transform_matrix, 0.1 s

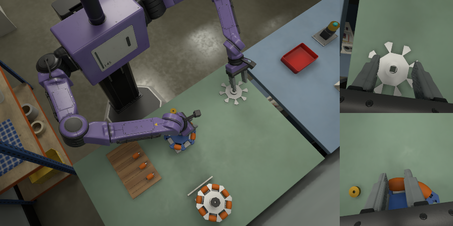R 536 73 120, 5 53 -85, 99 -10 0, 29. L 526 393 105, 50 -7 -87, -14 -99 0, 57. Base. Camera 755 -202 1133, -30 21 -93, 64 76 -3
right matrix: 0.084 0.995 0.054 0.536 0.845 -0.100 0.526 0.073 0.529 0.001 -0.849 0.120; gripper: 0.029
left matrix: 0.856 -0.142 0.496 0.526 -0.121 -0.990 -0.074 0.393 0.502 0.003 -0.865 0.105; gripper: 0.057
base: 0.000 0.000 0.000

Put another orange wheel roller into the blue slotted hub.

right matrix: 0.062 0.997 0.040 0.536 0.847 -0.074 0.527 0.072 0.529 0.001 -0.849 0.118; gripper: 0.018
left matrix: 0.856 -0.142 0.496 0.526 -0.121 -0.990 -0.073 0.393 0.502 0.003 -0.865 0.105
